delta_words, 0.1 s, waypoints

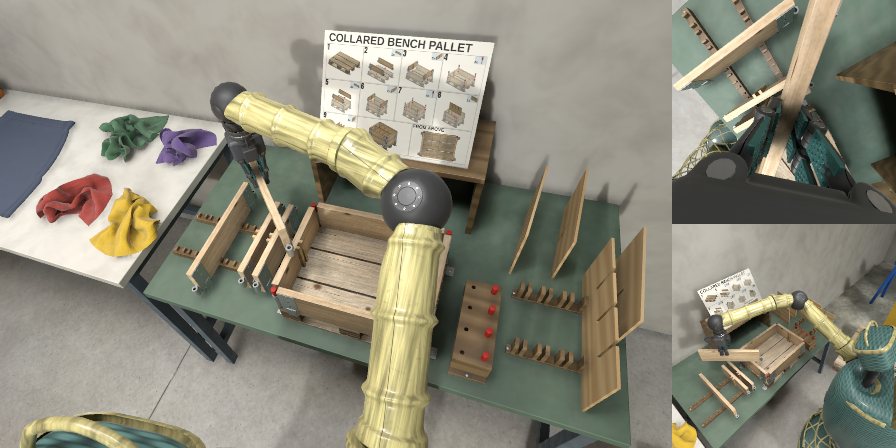R -289 756 749, 0 100 1, 92 0 40, 18. Base. Camera 1062, -9 79 60, 99 11 0

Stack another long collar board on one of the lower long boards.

R right 125 up 2 near 20 tipnear 1 ccw 26 close 18 B500500501
